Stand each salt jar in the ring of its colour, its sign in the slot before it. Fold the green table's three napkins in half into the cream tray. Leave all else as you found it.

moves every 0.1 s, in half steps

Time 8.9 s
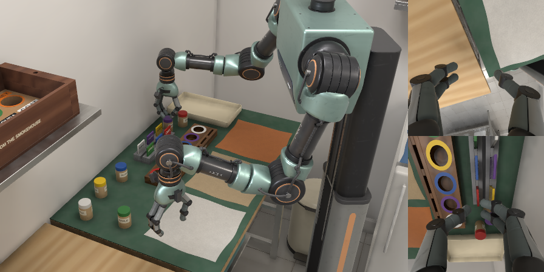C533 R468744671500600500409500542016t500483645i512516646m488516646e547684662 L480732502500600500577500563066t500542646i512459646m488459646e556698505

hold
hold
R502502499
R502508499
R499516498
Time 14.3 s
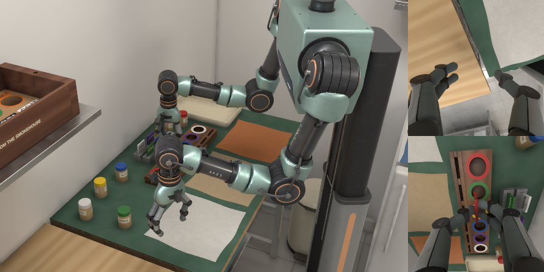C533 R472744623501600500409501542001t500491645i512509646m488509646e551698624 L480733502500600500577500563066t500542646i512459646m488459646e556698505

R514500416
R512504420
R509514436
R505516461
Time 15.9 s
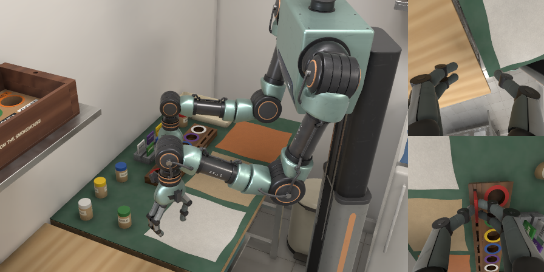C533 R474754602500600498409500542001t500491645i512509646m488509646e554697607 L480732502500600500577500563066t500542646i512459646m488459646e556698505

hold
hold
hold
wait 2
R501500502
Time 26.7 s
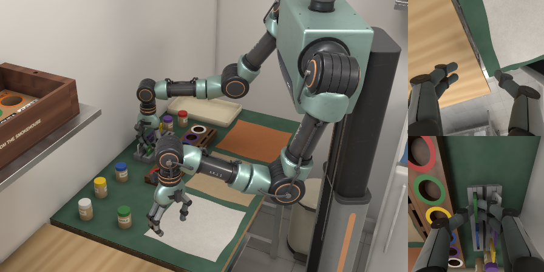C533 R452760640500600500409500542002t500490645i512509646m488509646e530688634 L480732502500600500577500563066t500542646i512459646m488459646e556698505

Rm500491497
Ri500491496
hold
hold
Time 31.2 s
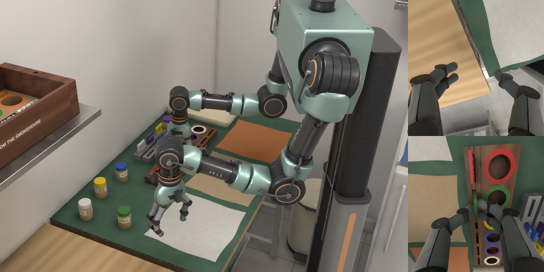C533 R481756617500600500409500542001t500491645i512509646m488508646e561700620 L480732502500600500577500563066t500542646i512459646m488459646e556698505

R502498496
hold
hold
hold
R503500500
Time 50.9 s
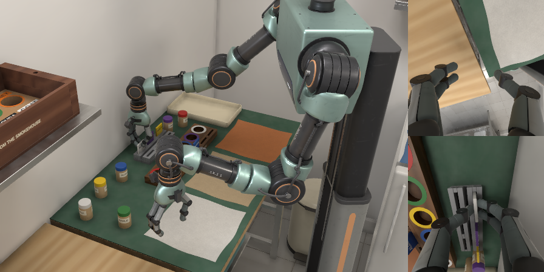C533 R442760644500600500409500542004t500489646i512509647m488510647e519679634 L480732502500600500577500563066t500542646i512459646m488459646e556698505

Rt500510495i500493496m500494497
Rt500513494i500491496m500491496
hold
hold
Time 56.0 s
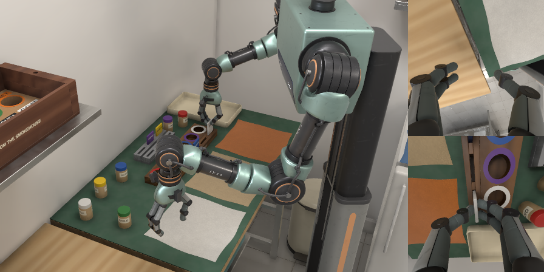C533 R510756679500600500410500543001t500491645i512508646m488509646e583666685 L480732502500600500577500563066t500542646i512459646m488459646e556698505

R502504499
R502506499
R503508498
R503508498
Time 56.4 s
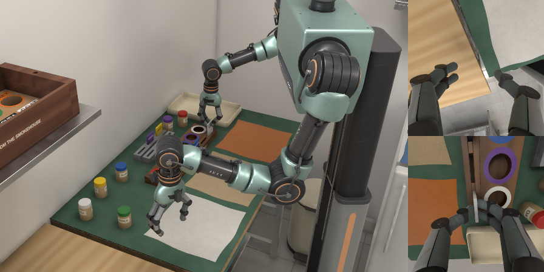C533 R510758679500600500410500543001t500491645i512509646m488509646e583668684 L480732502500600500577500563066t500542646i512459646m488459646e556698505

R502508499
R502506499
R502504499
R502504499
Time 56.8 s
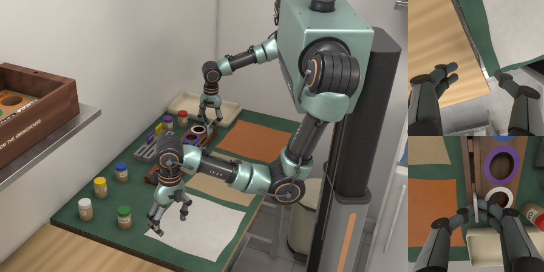C533 R510760679500600500410500543001t500491645i512509646m488509646e583670683 L480732502500600500577500563066t500542646i512459646m488459646e556698505

hold
R500502497
R502502499
R503502498
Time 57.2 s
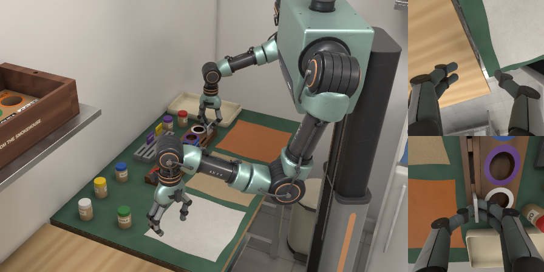C533 R510761679500600500410500543001t500491645i512509646m488509646e583671682 L480732502500600500577500563066t500542646i512459646m488459646e556698505

R502498499
hold
R502498499
hold
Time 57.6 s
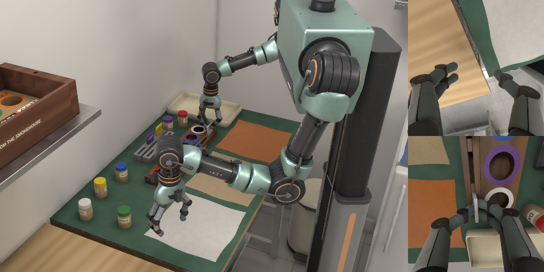C533 R509761679500600500410500543001t500491644i512509646m488509646e583671682 L480732502500600500577500563066t500542646i512459646m488459646e556698505

hold
Rt500510496m500491496
Rt500507498i500494498m500494498
Rt500502499i500499499m500499499
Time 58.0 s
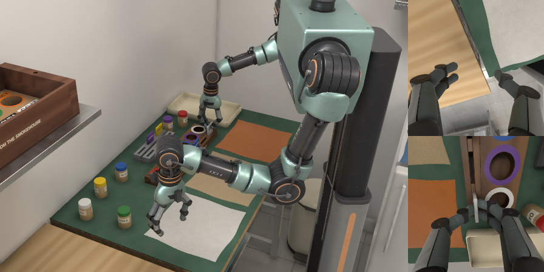C533 R510761679500600500410500543002t500490645i512509646m488509646e583670682 L480732502500600500577500563066t500542646i512459646m488459646e556698505

Rt500499500i500501500m500501500
Rt500498500i500502500m500502500
Rt500497500i500503500m500503500
Rt500496500i500504500m500504500
Ri500504500
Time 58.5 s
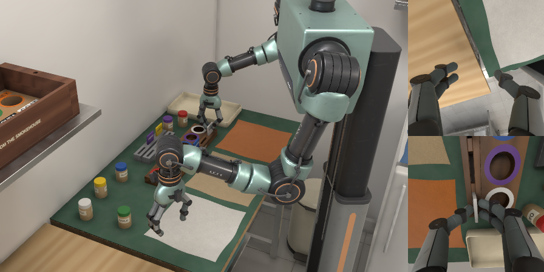C533 R510761679500600500410500543008t500487645i512512646m488513646e583671682 L480732502500600500577500563066t500542646i512459646m488459646e556698505

Rt500497500i500503500
Rt500498500i500502500m500502500
hold
Rt500499500
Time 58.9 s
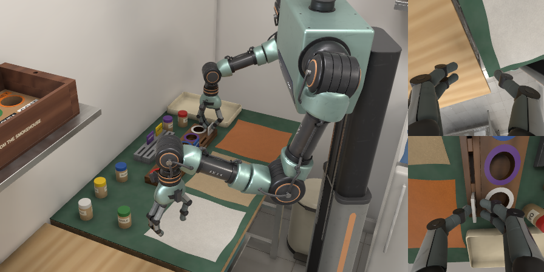C533 R510761679500600500410500543014t500484645i512515646m488515646e583671682 L480732502500600500577500563066t500542646i512459646m488459646e556698505

hold
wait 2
R503496498
R503490498
R502482499
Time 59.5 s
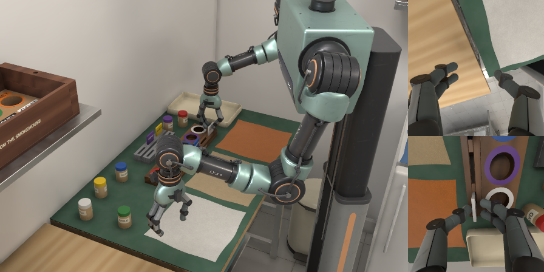C533 R510760679500600500410500543015t500483645i512515646m488516646e583670682 L480732502500600500577500563066t500542646i512459646m488459646e556698505

R502474499
R502470499
R503474498
R502482499
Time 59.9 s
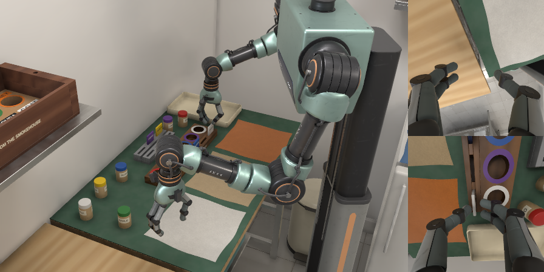C533 R510755679500600500410500543015t500483645i512515646m488516646e582665686 L480732502500600500577500563066t500542646i512459646m488459646e556698505

R503490498
hold
hold
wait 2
R492496496
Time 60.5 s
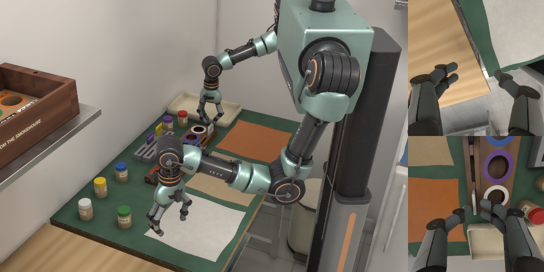C533 R510754679500600500410500543015t500483645i512515646m488516646e582663687 L480732502500600500577500563066t500542646i512459646m488459646e556698505

R481494492
R467492487
R455490484
R443486478
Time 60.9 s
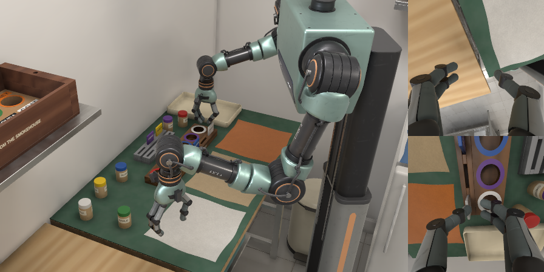C533 R505753677500600500410500543015t500483645i512515646m488516646e579670683 L480732502500600500577500563066t500542646i512459646m488459646e556698505

R435484474
R429484474
R429486474
R429488474
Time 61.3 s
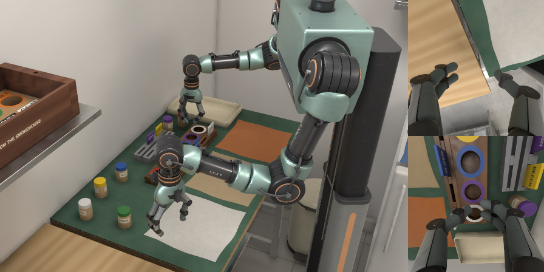C533 R491751673500600500410500543015t500483645i512515646m488516646e568681673 L480732502500600500577500563066t500542646i512459646m488459646e556698505

R431490475
R429492474
R429494474502498499500
R429496474
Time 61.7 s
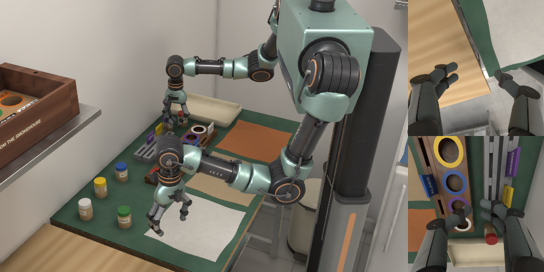C533 R476750668500600500409500543015t500483645i512515646m488516646e553687662 L480732502500600500577500563066t500542646i512459646m488459646e556698505

R431498475
R429500474
R431502475
R433508475
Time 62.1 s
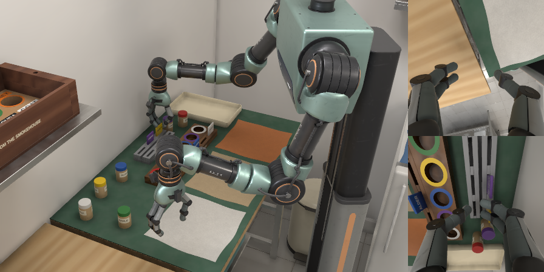C533 R459750662501600500409501542015t500483645i512515646m488516646e537686651 L480732502500600500577500563066t500542646i512459646m488459646e556698505

R439516479
R461532485
R485542494
R500540497
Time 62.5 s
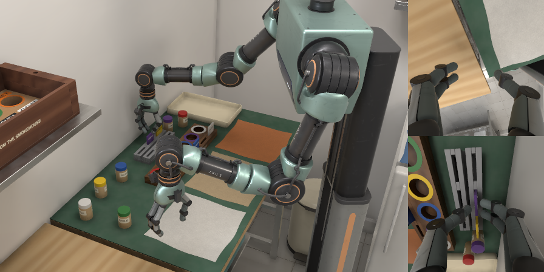C533 R450756659501600500409501542015t500483645i512516646m488516646e526682645 L480733502500600500577500563066t500542646i512459646m488459646e556698505

R503526500
R503512500
hold
hold
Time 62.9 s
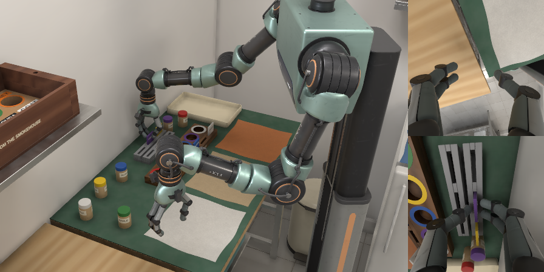C533 R450760660501600500409501542015t500483645i512516646m488516646e525682644 L480732502500600500577500563066t500542646i512459646m488459646e556698505

hold
hold
Rt500503500i500496500m500497500
Rt500504500i500495500m500496500
Rt500504500
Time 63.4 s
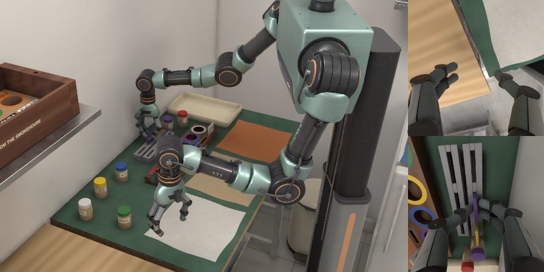C533 R450760660501600500409500542010t500486645i512513647m488514646e525682644 L480732502500600500577500563066t500542646i512459646m488459646e556698505

Rt500504500i500495500m500496500
Rt500504500i500495500m500496500
Rt500504500i500495500m500496500
Rt500499500i500500499m500496500
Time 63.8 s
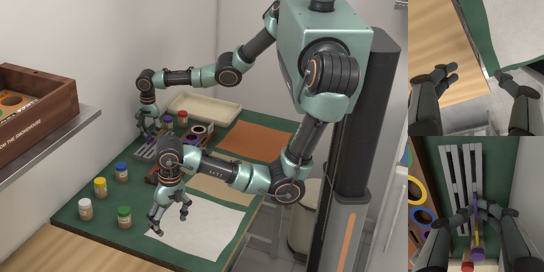C533 R450760660501600500409500542003t500489646i512509647m488510647e525682644 L480732502500600500577500563066t500542646i512459646m488459646e556698505

Rt500503499i500497499m500499500
Rt500508496i500494497m500496498
Rt500513494i500490496m500493496
Rt500513494i500490496m500492496
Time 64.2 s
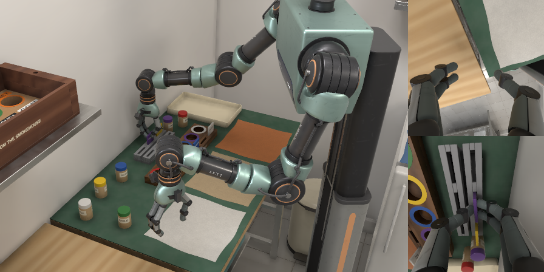C533 R450760660501600500409500542001t500490645i512508646m488509646e525682644 L480732502500600500577500563066t500542646i512459646m488459646e556698505

Rm500492496
hold
hold
hold
R503488498
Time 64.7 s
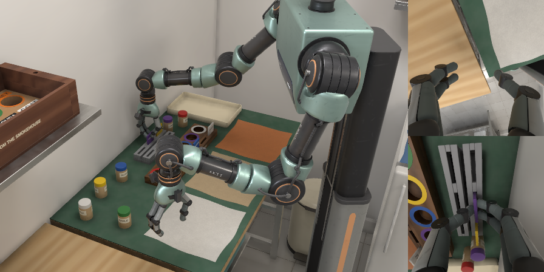C533 R450760660501600500409500542001t500490645i512508646m488509646e525682644 L480732502500600500577500563066t500542646i512459646m488459646e556698505

R503476498
R503460500
R506446501
R516438501
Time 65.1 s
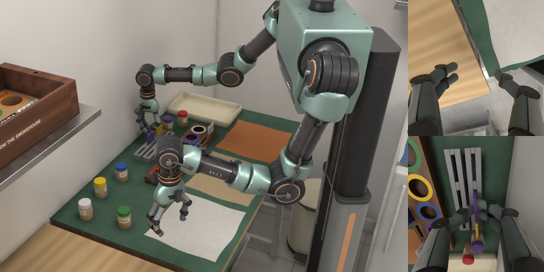C533 R450755660500600500409500542001t500490645i512508646m488509646e528683646 L480732502500600500577500563066t500542646i512459646m488459646e556698505

R528436501
R550454502
R569472505498500501500
R582492505
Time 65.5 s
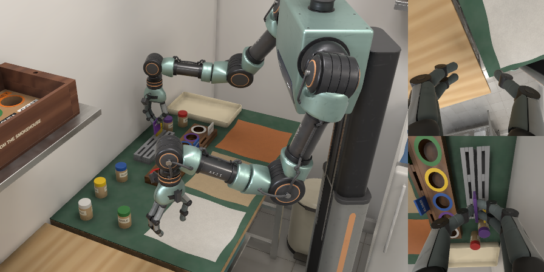C533 R459744660500600500409500542001t500490645i512508646m488509646e538686652 L480733502500600500577500563066t500542646i512459646m488459646e556698505

R580498506
R579500505
R579500505
R579500505
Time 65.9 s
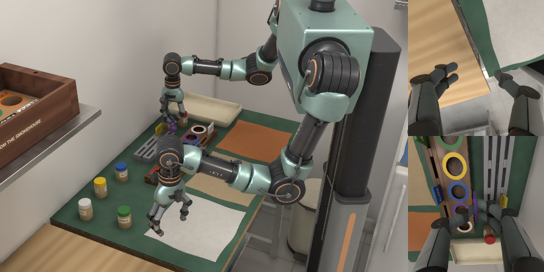C533 R475744661500600500409500542001t500490645i512508646m488509646e555688661 L480732502500600500577500563066t500542646i512459646m488459646e556698505

R578498506
R580498506
R580500506
R578506503
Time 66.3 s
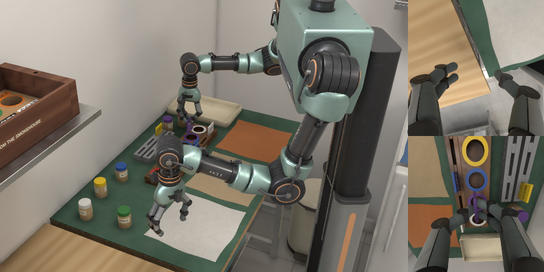C533 R491744662500600500409500542001t500490645i512508646m488509646e570682671 L480732502500600500577500563066t500542646i512459646m488459646e556698505

R572512502
R554526501
R534538502
R516538501
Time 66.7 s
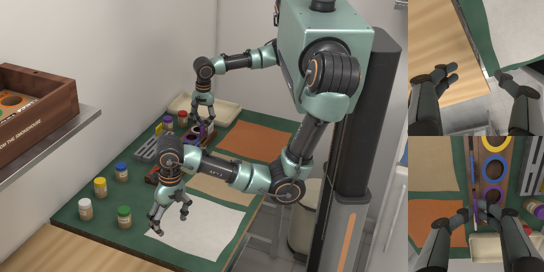C533 R502750663500600500409500542001t500490645i512508646m488509646e580677676 L480732502500600500577500563066t500542646i512459646m488459646e556698505

R507528500
R502516499
R502508499
R502502499
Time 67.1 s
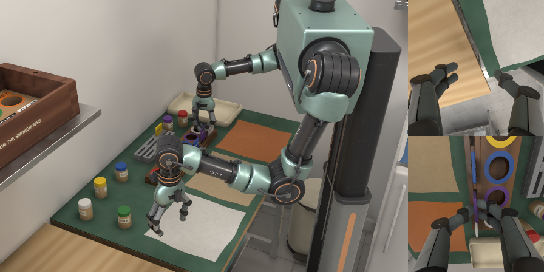C533 R503754663500600500409500542001t500490645i512508646m488509646e580680673 L480732502500600500577500563066t500542646i512459646m488459646e556698505

R503502500
hold
hold
hold
R500498497501502502500
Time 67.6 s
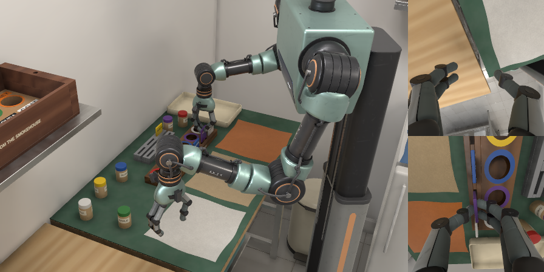C533 R503755663500600500409500542001t500490645i512508646m488509646e580680673 L480732502500600500577500563066t500542646i512459646m488459646e556698505

R499498496501504502500
hold
R500500497
R502502499
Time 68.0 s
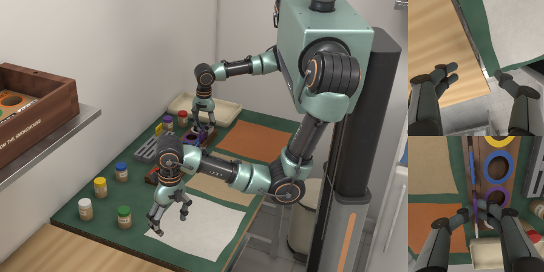C533 R502755663499600500410499544001t500490645i512508646m488509646e580681672 L480732502500600500577500563066t500542646i512459646m488459646e556698505

R502502499
R502502499
R502502499
R502502499
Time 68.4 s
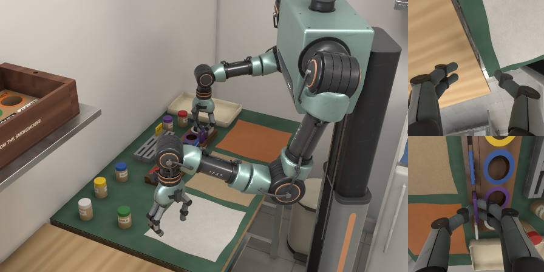C533 R502756663499600500410499543001t500490645i512508646m488509646e580681672 L480732502500600500577500563066t500542646i512459646m488459646e556698505

R502502499
R502504499
R502506499
R502508499
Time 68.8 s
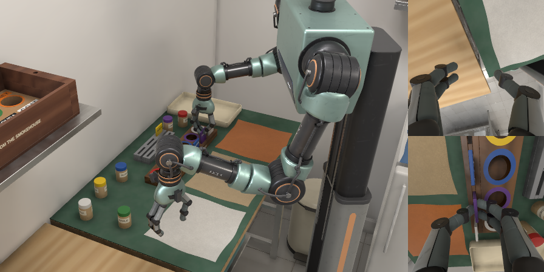C533 R502757663499600500410499543001t500490645i512508646m488509646e580682671 L480732502500600500577500563066t500542646i512459646m488459646e556698505

R502508499
R502506499
R503506498
R502506499
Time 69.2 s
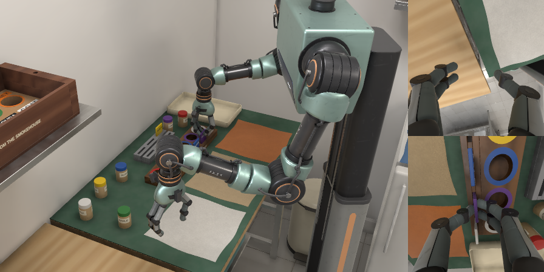C533 R502759663499600500410499543001t500490645i512508646m488509646e580683670 L480732502500600500577500563066t500542646i512459646m488459646e556698505

R502506499
R502504499
hold
R502502499
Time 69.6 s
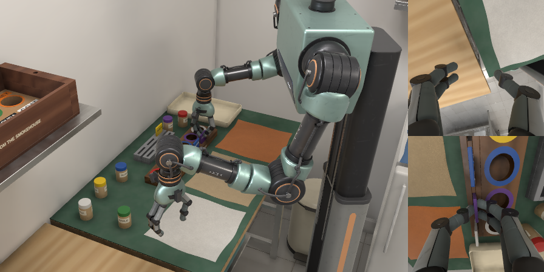C533 R502760663499600500410499543001t500490645i512508646m488509646e580684669 L480732502500600500577500563066t500542646i512459646m488459646e556698505

R502504499
R502498499
hold
Rt500511495i500489495m500492497
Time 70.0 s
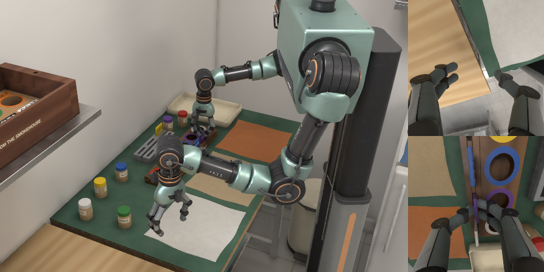C533 R502761663499600500410499543001t500491645i512508647m488509646e580684669 L480733502500600500577500563066t500542646i512459646m488459646e556698505

hold
hold
hold
Rt500510496i500490496
Rt500505498i500495498m500496499
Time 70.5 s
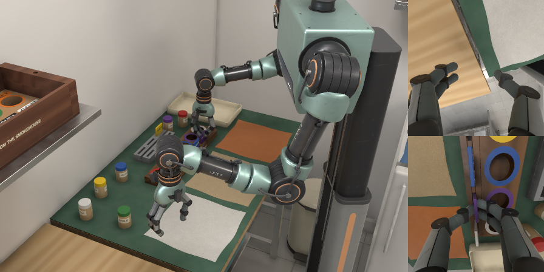C533 R502760663499600500410499543001t500490645i512508646m488509646e580684669 L480732502500600500577500563066t500542646i512459646m488459646e556698505

Rt500499500i500501500m500501500
Rt500499500i500502500m500502500
Rt500497500i500503500m500503500
Rt500497500i500504500m500504500
Rt500495500i500505500m500504500
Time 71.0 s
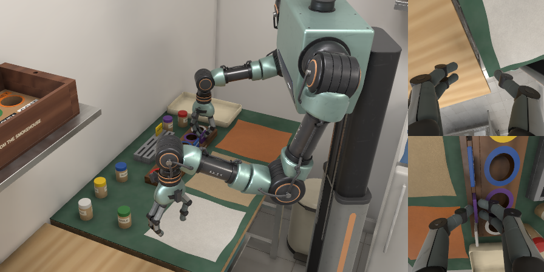C533 R502761663499600500410499543009t500487645i512512647m488513646e580684669 L480732502500600500577500563066t500542646i512459646m488459646e556698505

hold
Ri500503500
Rm500501500
hold
